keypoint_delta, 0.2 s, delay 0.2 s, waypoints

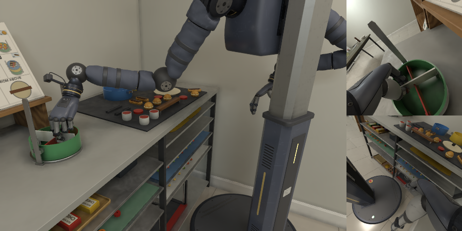R 458 443 1129, 15 92 -36, -97 21 12, 96, tips 15 -12 123, 21 106 124, 4 106 125, -13 107 122, -28 104 102. L -381 391 753, -9 100 3, 15 -1 99, 0, tips 15 -38 125, 24 -53 126, 6 -53 126, -10 -41 59, -21 -40 53. Base. Camera 1253, 0 39 92, 100 0 0

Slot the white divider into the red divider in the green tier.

R501500501499500498498499498t500500500i500500500m500500500r500500500l500500500 L498501502499500495500500504t501494498i499504498m500502498r500500500l500500500 B500500500
